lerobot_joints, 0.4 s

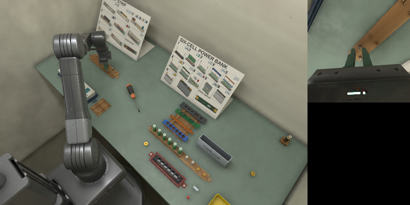R joints -50 57 62 0 62 -88, 514 437 887, -1 0 -100, 67 74 -1, 18. Torso joints 471. Base. Camera 31 -435 1944, 39 38 -84, 70 -72 1
{"j1.pos": -49.8, "j2.pos": 56.9, "j3.pos": 61.6, "j4.pos": 0.2, "j5.pos": 61.7, "j6.pos": -88.0, "grip.pos": 16, "t1.pos": 470.9, "forward.pos": 0.0, "left.pos": 0.0, "turn_left.pos": 0.0}

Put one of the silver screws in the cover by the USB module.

{"j1.pos": -49.2, "j2.pos": 58.5, "j3.pos": 61.3, "j4.pos": 0.0, "j5.pos": 60.1, "j6.pos": -90.5, "grip.pos": 16, "t1.pos": 470.9, "forward.pos": 0.0, "left.pos": 0.2, "turn_left.pos": 0.0}
